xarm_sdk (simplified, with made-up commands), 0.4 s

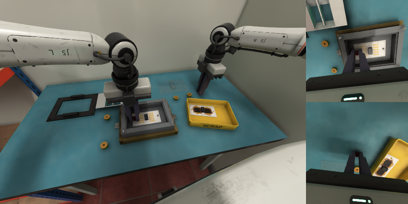R 471 -409 16, 0 0 -100, -98 18 0, 13. L 413 -54 38, 0 0 -100, -18 -98 0, 13. Base. Camera 142 -28 407, 64 -24 -73, -36 -93 0
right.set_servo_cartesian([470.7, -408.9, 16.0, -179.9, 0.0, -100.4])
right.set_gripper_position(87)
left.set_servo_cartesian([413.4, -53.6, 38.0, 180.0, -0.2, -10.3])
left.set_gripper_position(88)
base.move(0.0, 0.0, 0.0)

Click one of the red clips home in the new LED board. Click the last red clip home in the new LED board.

right.set_servo_cartesian([473.6, -409.9, 14.0, -180.1, 0.0, -100.4])
right.set_gripper_position(0)
left.set_servo_cartesian([413.5, -53.6, 27.0, 180.0, 0.2, -10.4])
left.set_gripper_position(0)
